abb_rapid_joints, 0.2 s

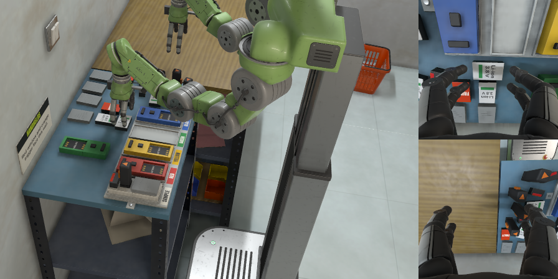R joints 40 -18 97 34 121 147 -9, 401 -466 166, 0 0 -100, 0 100 0, 126, tips 18 -74 147, 18 74 147, -18 74 147, -18 -74 147. L joints -36 26 35 38 42 -122 -12, 524 -121 49, 0 0 -100, 0 100 0, 75, tips 18 45 146, 18 -46 146, -18 -46 146, -18 46 147. Torso joints 758. Base. Camera 127 1242 1226, 5 -74 -67, -99 -14 9
T_ROB_R: MoveAbsJ [40.0,-18.0,96.6,33.7,120.6,147.0,-9.3], vmax, fine, tool0;
T_ROB_R: g_MoveTo 126.1;
T_ROB_R: Set_thumb [18.4,-73.8,146.7];
T_ROB_R: Set_index [18.4,73.7,146.7];
T_ROB_R: Set_middle [-18.4,73.7,146.7];
T_ROB_R: Set_ring [-18.4,-73.7,146.7];
T_ROB_L: MoveAbsJ [-35.7,25.7,34.7,38.3,42.3,-122.3,-12.2], vmax, fine, tool0;
T_ROB_L: g_MoveTo 75.1;
T_ROB_L: Set_thumb [18.4,45.4,146.2];
T_ROB_L: Set_index [18.4,-45.7,146.4];
T_ROB_L: Set_middle [-18.4,-45.7,146.4];
T_ROB_L: Set_ring [-18.4,45.6,146.5];
Set_torso [758.1];
Set_base [0.0,0.0,0.0];

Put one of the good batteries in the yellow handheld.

T_ROB_R: MoveAbsJ [40.0,-18.2,95.8,34.4,121.1,146.4,-8.8], vmax, fine, tool0;
T_ROB_L: MoveAbsJ [-35.8,25.6,34.2,37.2,40.7,-119.6,-13.6], vmax, fine, tool0;
T_ROB_L: g_MoveTo 75.3;
T_ROB_L: Set_thumb [18.4,45.3,146.2];
T_ROB_L: Set_index [18.4,-46.7,146.3];
T_ROB_L: Set_middle [-18.4,-46.7,146.3];
T_ROB_L: Set_ring [-18.4,46.5,146.4];
Set_torso [762.3];
